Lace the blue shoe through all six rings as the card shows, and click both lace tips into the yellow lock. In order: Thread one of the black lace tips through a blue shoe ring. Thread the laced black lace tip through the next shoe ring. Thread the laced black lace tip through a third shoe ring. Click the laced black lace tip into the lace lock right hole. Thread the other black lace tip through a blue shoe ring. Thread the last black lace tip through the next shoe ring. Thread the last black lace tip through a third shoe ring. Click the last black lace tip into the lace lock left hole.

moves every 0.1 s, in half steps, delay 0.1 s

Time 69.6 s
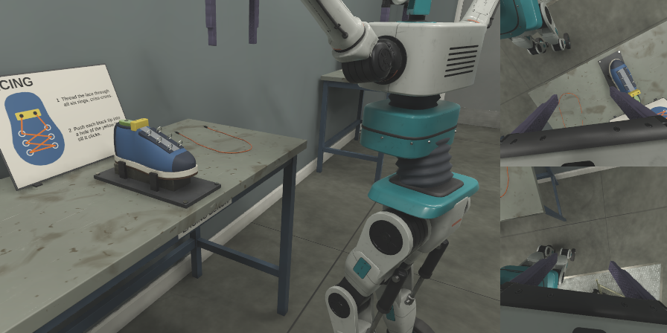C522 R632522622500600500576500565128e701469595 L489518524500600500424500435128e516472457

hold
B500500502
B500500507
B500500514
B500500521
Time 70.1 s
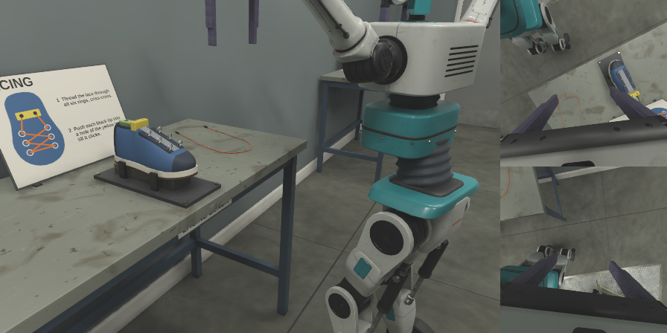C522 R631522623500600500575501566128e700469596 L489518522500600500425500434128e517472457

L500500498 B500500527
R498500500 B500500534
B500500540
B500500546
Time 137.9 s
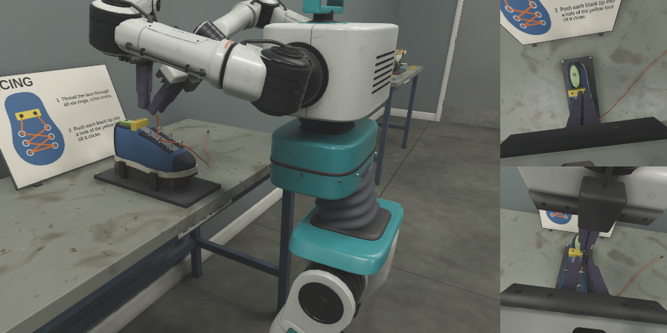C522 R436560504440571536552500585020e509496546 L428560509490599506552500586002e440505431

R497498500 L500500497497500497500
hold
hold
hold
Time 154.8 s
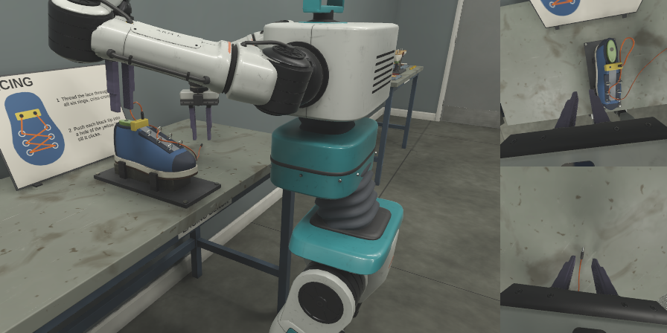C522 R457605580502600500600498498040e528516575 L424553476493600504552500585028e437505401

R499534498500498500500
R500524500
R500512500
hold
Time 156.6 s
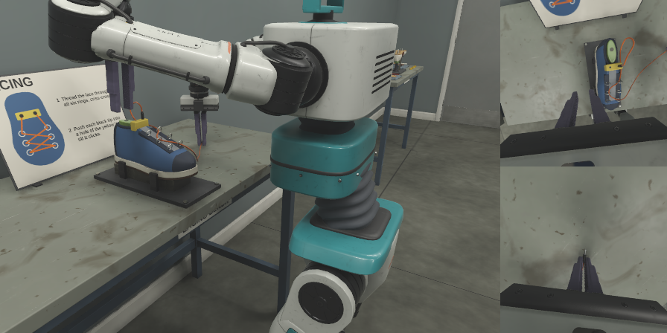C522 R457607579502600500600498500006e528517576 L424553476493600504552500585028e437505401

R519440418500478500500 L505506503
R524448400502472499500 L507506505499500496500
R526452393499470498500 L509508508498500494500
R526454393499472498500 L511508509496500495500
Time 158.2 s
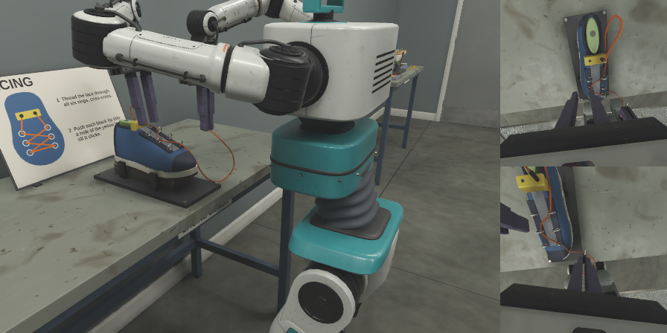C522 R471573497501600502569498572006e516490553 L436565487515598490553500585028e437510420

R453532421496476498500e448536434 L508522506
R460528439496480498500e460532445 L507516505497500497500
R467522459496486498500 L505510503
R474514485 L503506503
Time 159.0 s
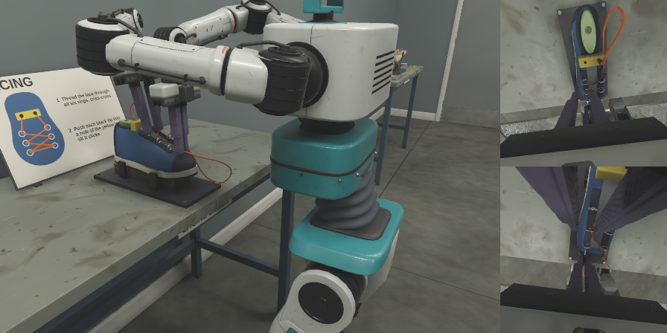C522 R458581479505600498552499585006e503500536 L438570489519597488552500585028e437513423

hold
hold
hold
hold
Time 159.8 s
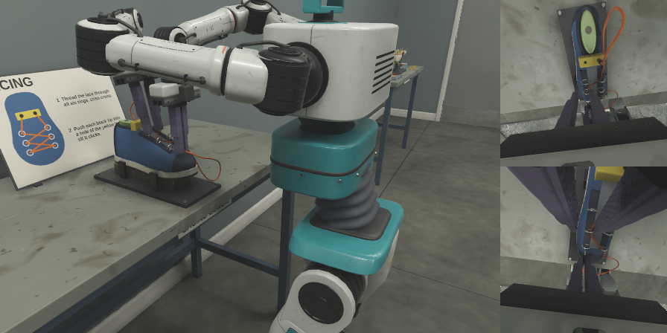C522 R458581479505600498552499585006e503500536 L438570489519597488552500585028e437513423

hold
hold
hold
hold
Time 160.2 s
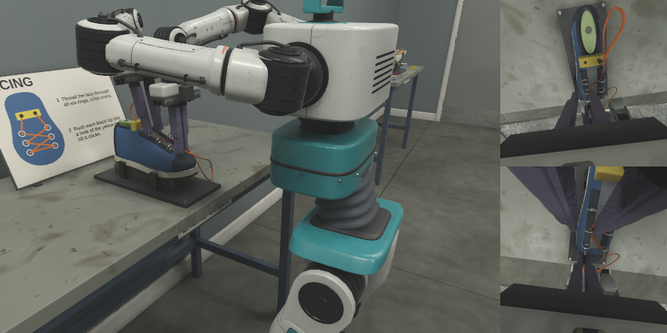C522 R458581479505600498552499585006e503500536 L438570489519597488552500585028e437513423

hold
hold
hold
hold
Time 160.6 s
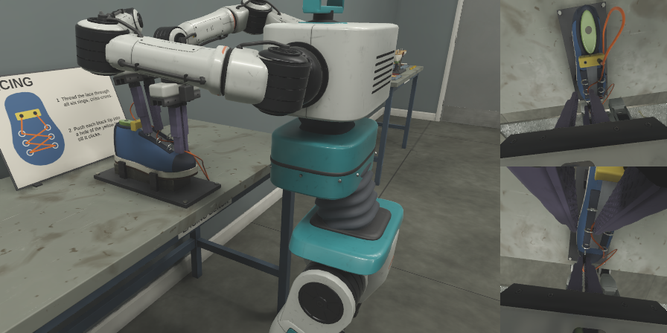C522 R458581479505600498552499585006e503500536 L438570489519597488552500585028e437513423

hold
hold
hold
R491498505500500503500 L497498503
R482496510501500504500 L494496505
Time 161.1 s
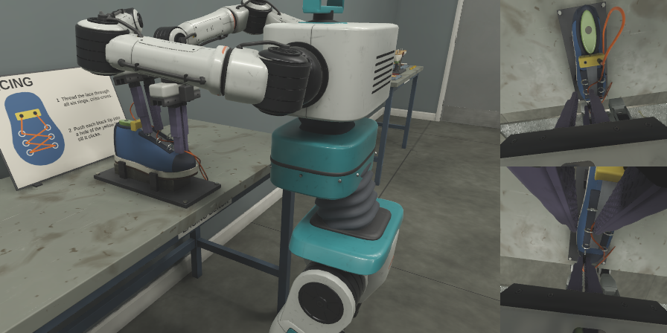C522 R458581479505600498552499585006e503500536 L438570489519597488552500585028e437513423

R481496511 L491496508
R484500509501500504500 L492496507
R490504506506500513500 L500496500503500503500
R494504505514500522500 L510498496505500506485
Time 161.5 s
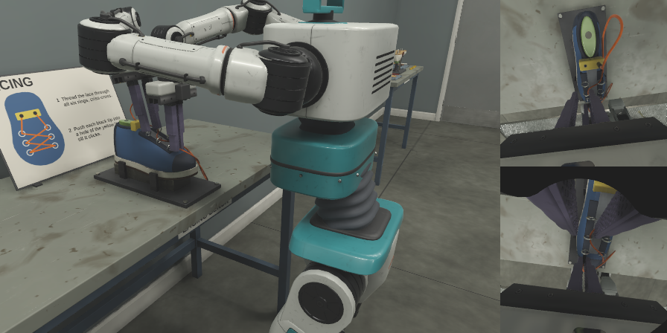C522 R454581481502600499552500585006e503500537 L437569490519597488552500585028e437512425

R495504504519500528500 L518502493508500512500
R494504502521500530500 L522506492510500515500
R494504502519500531500 L526514491510500518500
R494502502519500531500 L526522491510500518500
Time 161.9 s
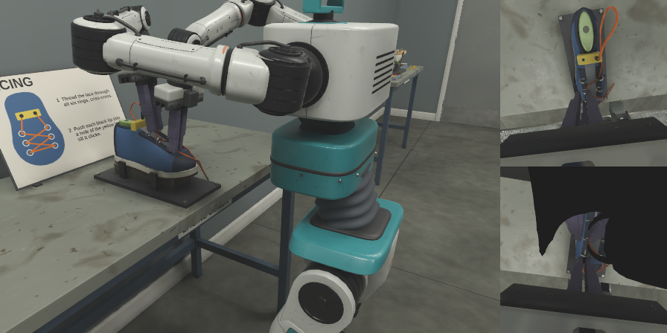C522 R453582482482598511552500585006e505493534 L440570489511599493552500585013e436512419

R495502504519500531500 L522526492510500515500e498498473
R494502502516500528500e506468455 L516524494509500511500
R496500501510500518500 L510522496
L503522497
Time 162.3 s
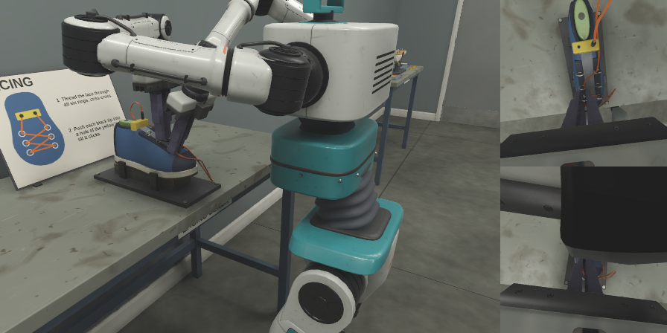C522 R452582483460589524552500585006e507486526 L445575487499600501552500585013e436512412

R500500500 L498518501500500500500
L498512501
hold
hold
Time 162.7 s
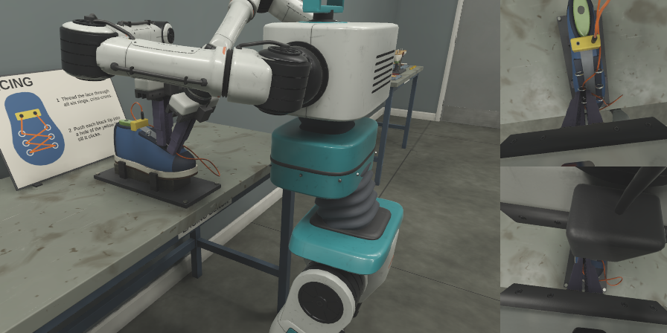C522 R451582483458587525552501585006e507485525 L445578487499600501552500585013e435513412

L500504500500500500487
hold
hold
hold
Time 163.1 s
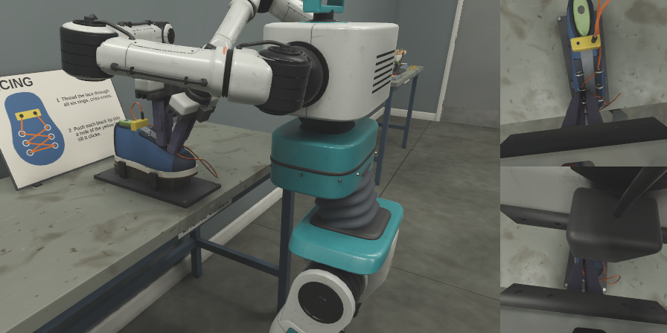C522 R451582483458587525552501585006e507485525 L445578487498600502552499585013e435514412

R499500498500498500500
L500502500499500498500
hold
hold
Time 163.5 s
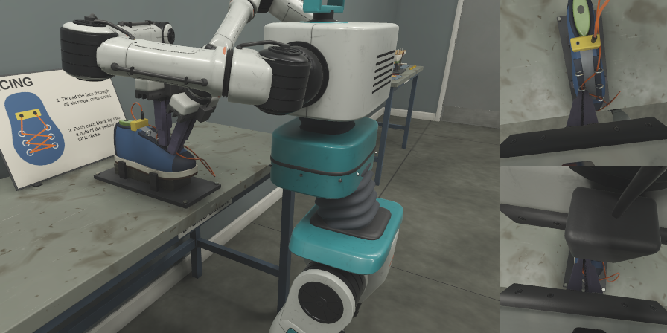C522 R452582483458587525552500585006e507485525 L445578487499600501552500585002e435514412

hold
R497500497500500500510
R497500497500500500506
hold
hold
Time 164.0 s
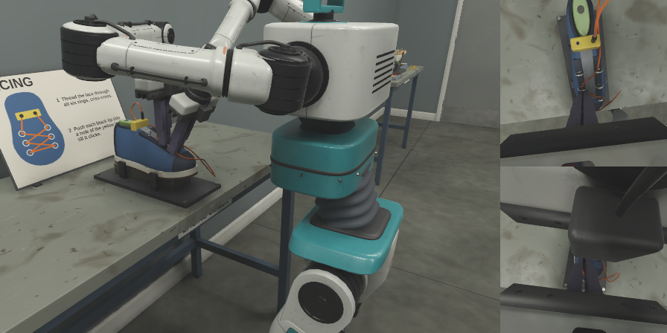C522 R451582483458587526552500585014e507485524 L445578487499600501552500585002e435514412

Re495512510
Re488532526
Re483550536
R500502503e482558534
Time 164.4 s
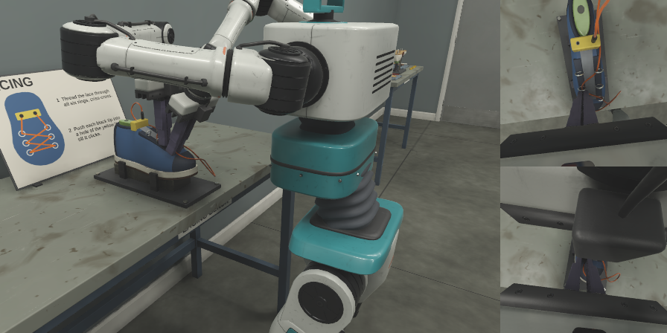C522 R451582483458587526552500585012e505488527 L445578487499600501552500585002e435514412

Re483560533
Re484562527
R505490496503500503500e489540512 L500502500501500502500
R513472491505500506500 L500500500502500506500
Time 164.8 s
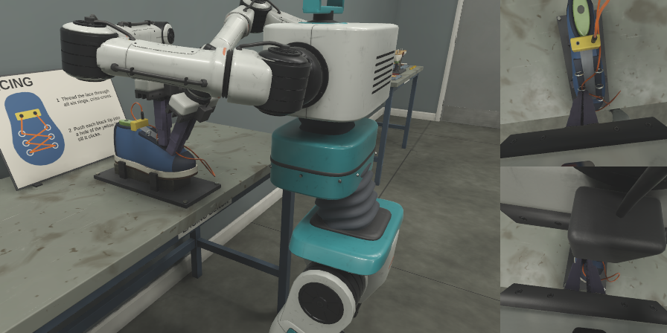C522 R451582483458587525552500585012e502499533 L445578487499600501552500585002e435514412

R518472490505500509500 L500498500506500510500
R518484487506500513508 L498496501511500519500
R518496487509500513500 L497494500515500524500
R518500490509500513500 L497492500515500524500
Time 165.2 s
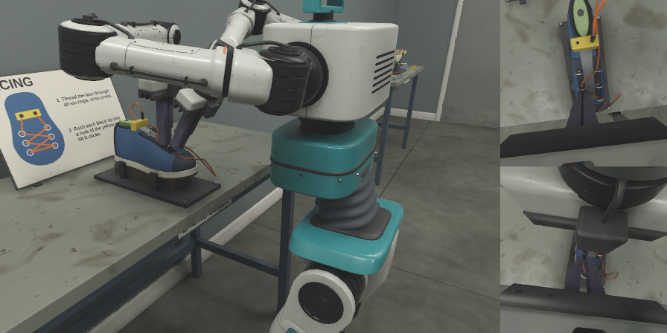C522 R455578481452583528552501585012e502500532 L445578487490599506552500585002e435513410

R516500491508500512500 L498492501515500524500
R513498494506500510500 L498492501515500524500
R509500495 L498490501513500521500
R503500497 L497490503510500515500
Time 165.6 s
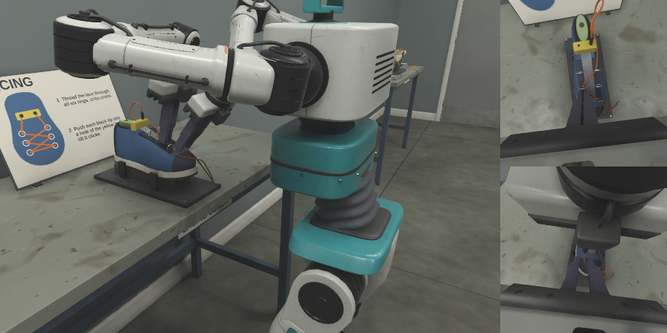C522 R458577479445577533552500586020e501498527 L445576487472594517552500585002e436511406

L495490504506500510500
L494488502504500507500
L493486504
L490482506503500503500
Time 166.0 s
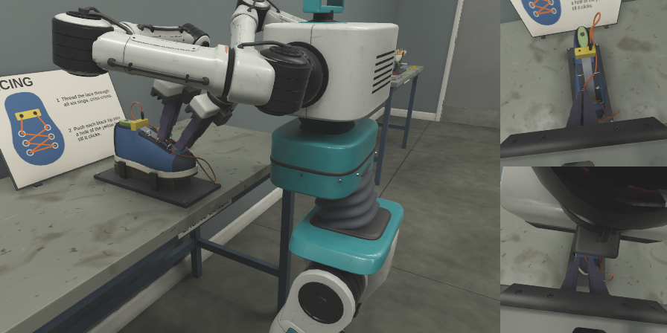C522 R459577479445576533552500585020e501498526 L444574488464590523552500585002e436510405

L487476509503500503500
L485468510502500506500
R498500501501500502500 L484460512502500506500e504476499
R497498503 L481458511502500506500
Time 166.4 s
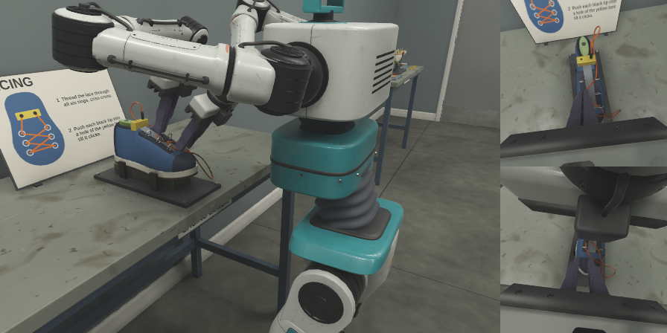C522 R458577479445576533552500585020e501498526 L441569490461589524552500585002e436508405

R495494504 L484466509
R492490509 L491480505
R492492509 L495490504
R494494505501502502500 L500498503499500496500
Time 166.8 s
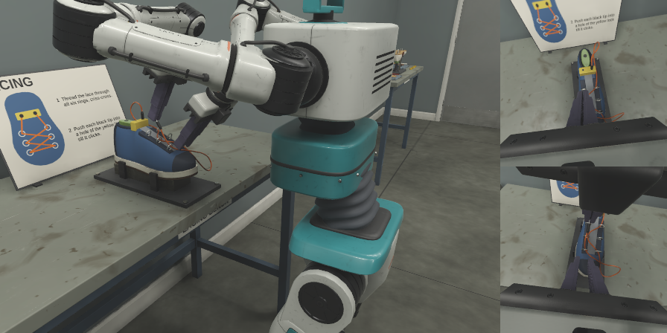C522 R457576480444576534552500586020e501497527 L438562491459588525552500585002e437505405

R492492507 L501502502494500490500
R488488510501500502500 L503506503491500484500
R483482517 L502508506487500479500
R480480520501500502500 L502510506483500475500
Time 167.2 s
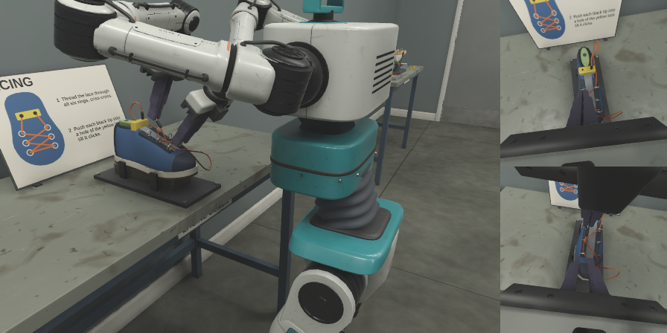C522 R456574481444575535552500585020e502496528 L438562492465591522552500585002e437505406

R480480520503500503500 L504510505482500473500
R480478520 L505510506484500472500
R482480519503500503500 L505508506485500473500
R483482517 L504506505486500478500
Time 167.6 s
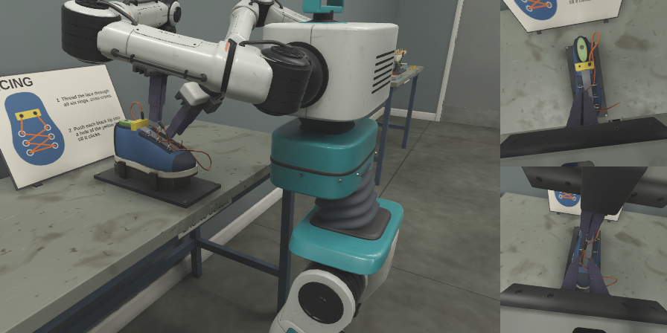C522 R451570486443574535552500585020e503494531 L439564493485598510552500585002e437506413

R488486513 L503504503490500485500
R492492507500500503500 L503504503495500491500
R497496503 L501502502496500495500
R498498501
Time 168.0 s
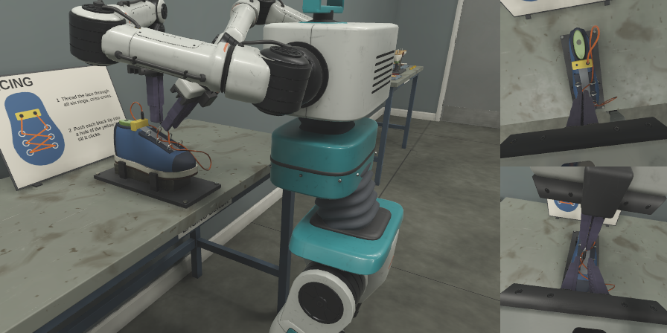C522 R448567488441573536552500585020e505493533 L440565494498600502552500585002e437508418

hold
hold
hold
R495506504500500500493
R490512506
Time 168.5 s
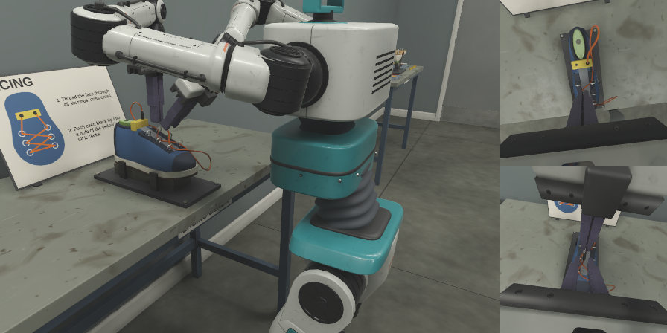C522 R448566488441572536552500585020e505493533 L440565494498600501552500585002e437508419

R488514508
R490512506
hold
R498502501
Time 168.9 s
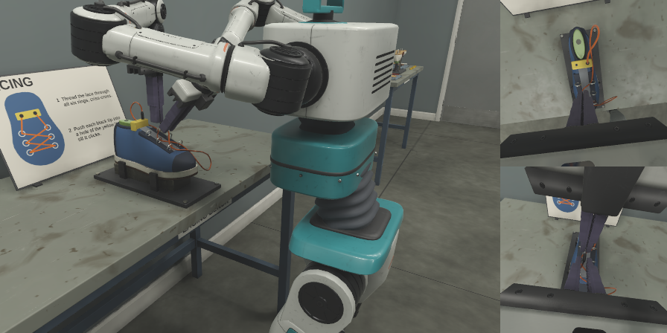C522 R446569490441572536552500585013e504494534 L440565494498600501552500585002e437508419

R500500500500500500487
hold
hold
hold
L500500500502500499510
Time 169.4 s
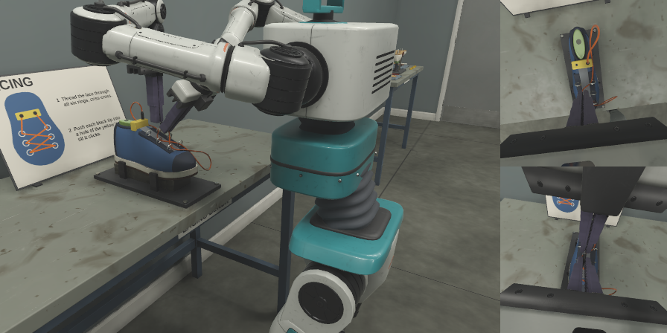C522 R446569490441572536552500585006e504495534 L440565494498600501552500585002e437508419

L500500500502500499508
hold
hold
hold
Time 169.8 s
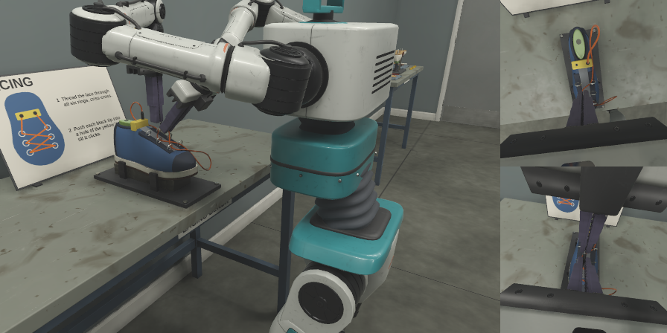C522 R446569490441572536552500585006e504495534 L440565494499600501553499585006e437508419

hold
L500500500500500500518
L494492502
R501502502499500498500 L488486508499500498500
R507504502495500491500 L489488512497500497500e506488519
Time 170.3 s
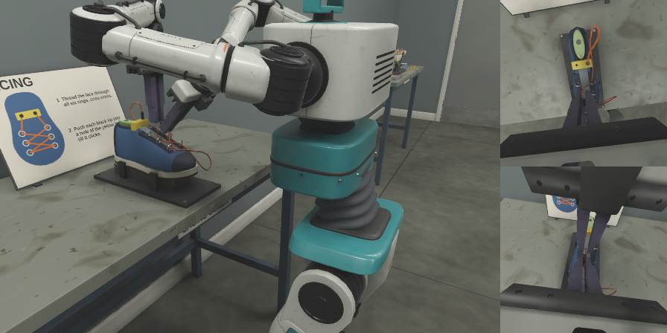C522 R446569490441572536552500585006e504495534 L439565494499600501552499585010e437508419

R514506501489500481500 L493496514495500494500
R518506500483500475500 L495502512495500491500
R520508501481500472500 L498506513494500490500
R520510501482500470500 L496508514494500490500
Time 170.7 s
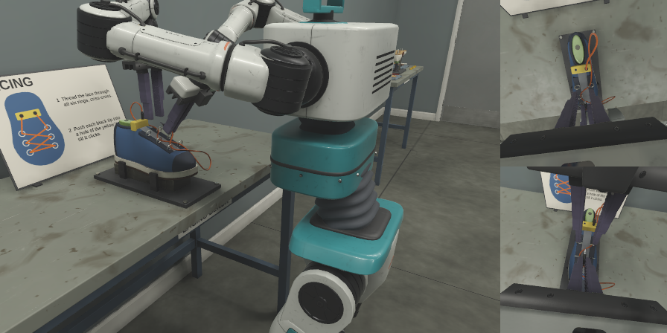C522 R448570490450581530552500585006e505496539 L437563497504600498552500585028e438507424

R521510500481500469500 L498508513494500490500
R521508500481500469500 L498508513494500490500
R523508502481500472500 L496508514492500491500
R521508503481500472500 L498508513492500491500
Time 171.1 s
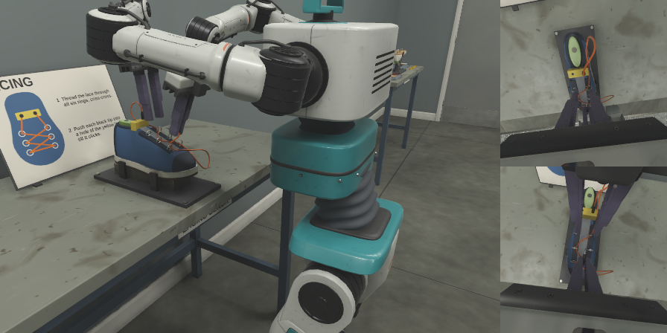C522 R453572490471594518552500585006e506500545 L437565500512599493552499585028e439509430

R520508501484500472500 L499506511495500491500
R514510504488500476500 L499504508496500493500
R505510503490500482500 L500504506
R497508508494500490500 L500502503499500498500
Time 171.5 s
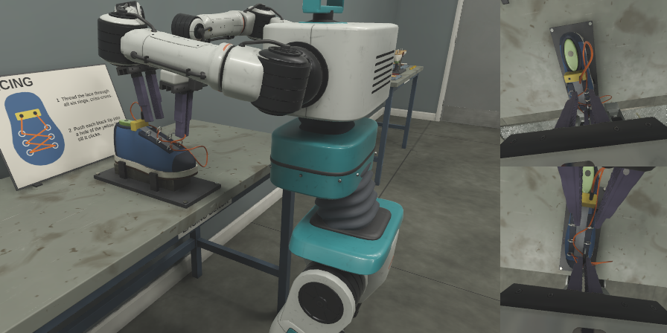C522 R456574491490599506553500585006e506505549 L436566502519598489552500585028e441511437

R489506509
R492504507
R496502501
R498502501500500500500
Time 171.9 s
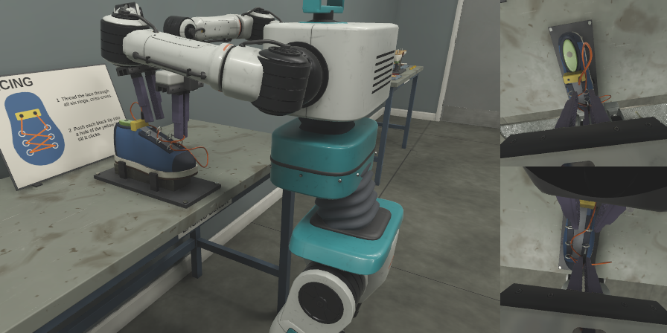C522 R455576492495600503552500585006e506507549 L436567502520597488552500585028e442511438

hold
R500500500
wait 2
R495502504
R490506506
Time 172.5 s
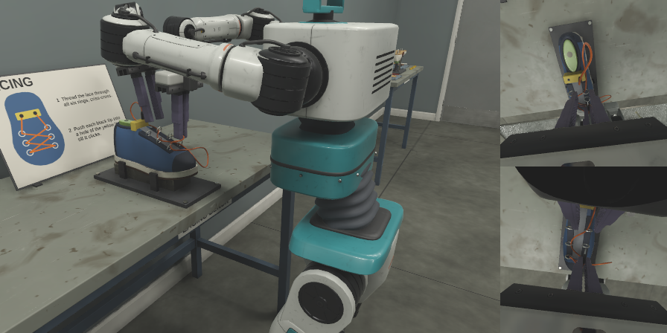C522 R455576492495600503552500585006e506508549 L436567502519597488552500585028e442511438

R488506508
R488504508
R488504508503500503500 L501500502501500502500
R490504506504500507500 L503500500503500503500
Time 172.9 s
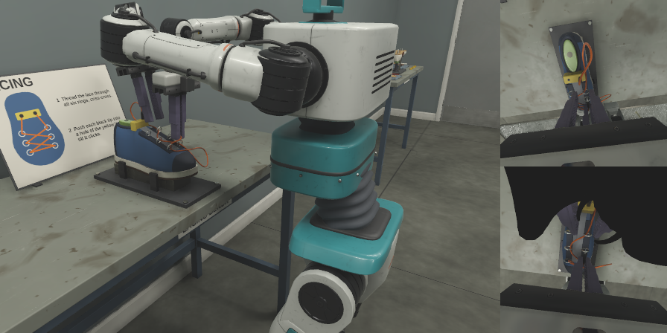C522 R452577494495600503553500585006e506508549 L436567502519597488552500585028e442511438

R493504504509500516500 L506498498504500507500
R496506501515500524500 L507498496505500509485
R498506501518500527500 L512502495509500513500
R497504500516498528500 L516508494511500519500
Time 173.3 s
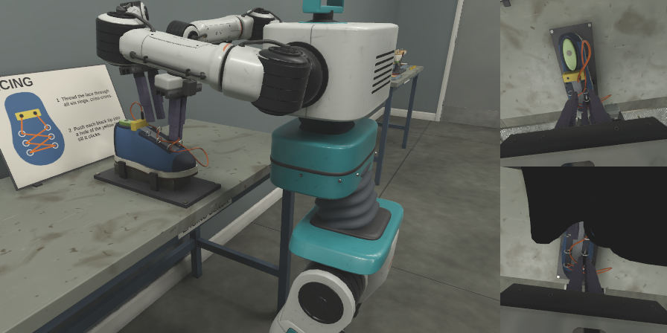C522 R451578495484598510553500585006e506507549 L437566502515599491552500585028e441510435

R497504503516500528500 L519516494513500521500e489490457
R495504504518500527500 L519522494513500518500
R494504505517500525500 L516522494510500515500
R493504504515500524500 L512522495509500513500
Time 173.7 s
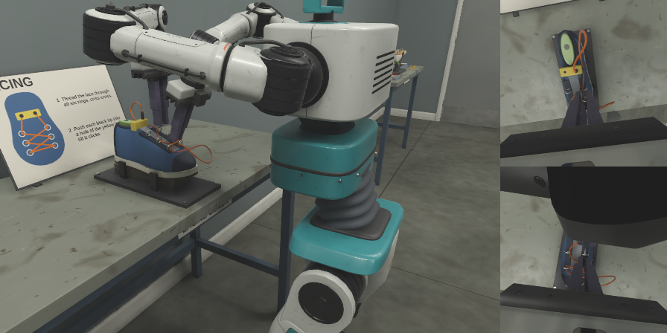C522 R450579495463590522552500585006e507503547 L441570501500600500552500585013e438509426

R495502504510500515500 L506524498
L500522500
L498518501
R495502504501502502500 L498512501
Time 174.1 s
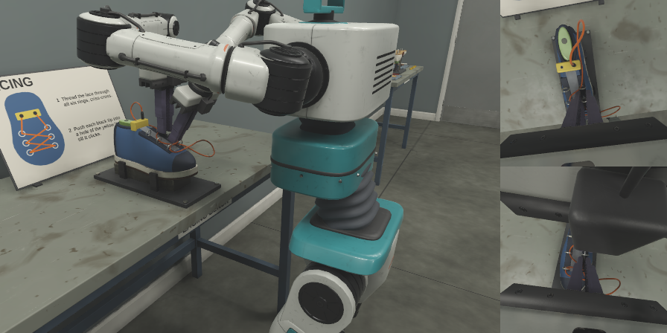C522 R450579496454584528552500586007e506501545 L443574500494600504552500585013e437510423

hold
hold
L498502501500500500487
hold
hold
